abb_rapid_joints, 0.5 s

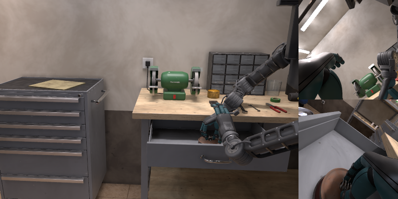R joints 42 19 -81 104 9 -79 72, 442 50 68, 1 1 -100, 98 18 1, 21, tips 15 28 125, 21 64 126, 4 64 126, -12 62 122. L joints 9 76 -48 99 18 65 39, 416 263 223, 35 -86 -37, -12 36 -93, 96, tips 15 29 113, 21 -123 113, 4 -123 114, -12 -124 110. Torso joints 377. Base. Camera 468 1322 600, 22 -94 -26, -97 -24 1
T_ROB_R: MoveAbsJ [41.9,19.3,-80.6,103.7,9.1,-79.0,72.4], vmax, fine, tool0;
T_ROB_R: g_MoveTo 20.6;
T_ROB_R: Set_thumb [14.9,28.4,125.0];
T_ROB_R: Set_index [21.1,63.8,126.1];
T_ROB_R: Set_middle [4.1,64.1,125.8];
T_ROB_R: Set_ring [-12.4,61.7,121.9];
T_ROB_L: MoveAbsJ [9.5,76.1,-48.3,98.8,17.7,65.5,38.8], vmax, fine, tool0;
T_ROB_L: g_MoveTo 96.0;
T_ROB_L: Set_thumb [15.2,29.2,112.8];
T_ROB_L: Set_index [21.0,-122.9,112.8];
T_ROB_L: Set_middle [4.0,-123.4,114.1];
T_ROB_L: Set_ring [-12.2,-124.0,110.5];
Set_torso [376.5];
Set_base [0.0,0.0,0.0];

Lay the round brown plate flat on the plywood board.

T_ROB_R: MoveAbsJ [44.0,19.7,-79.4,107.1,11.6,-82.6,71.7], vmax, fine, tool0;
T_ROB_R: g_MoveTo 3.8;
T_ROB_R: Set_thumb [17.0,44.8,119.5];
T_ROB_R: Set_index [20.1,54.2,123.0];
T_ROB_R: Set_middle [4.0,60.2,123.7];
T_ROB_R: Set_ring [-12.4,60.4,121.9];
T_ROB_L: MoveAbsJ [9.6,76.4,-48.4,99.2,17.7,64.7,39.4], vmax, fine, tool0;
T_ROB_L: Set_thumb [15.2,29.4,112.7];
T_ROB_L: Set_index [20.7,-122.4,113.1];
T_ROB_L: Set_middle [4.7,-123.1,113.9];
T_ROB_L: Set_ring [-12.2,-123.0,111.5];
Set_torso [375.5];
